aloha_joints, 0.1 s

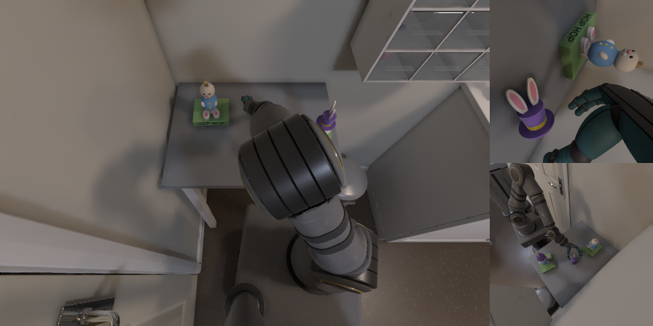R joints -82 29 -57 132 -16 -30 -34, 490 193 71, 77 -28 -57, 29 95 -9, 65, tips 12 1 104, 18 79 106, 3 79 105. Torso joints 524. Base. Camera 1 169 635, 44 7 -90, 15 -99 0
[-1.437, 0.508, -0.993, 2.300, -0.275, -0.517, -0.596, 0.81, 0.012, 0.001, 0.104, 0.018, 0.079, 0.106, 0.003, 0.079, 0.105, 0.524, 0.000, 0.000, 0.000]

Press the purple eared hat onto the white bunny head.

[-1.618, 0.536, -1.045, 2.459, -0.111, -0.661, -0.722, 0.81, 0.012, 0.001, 0.104, 0.018, 0.079, 0.106, 0.003, 0.079, 0.105, 0.524, 0.000, 0.000, 0.000]
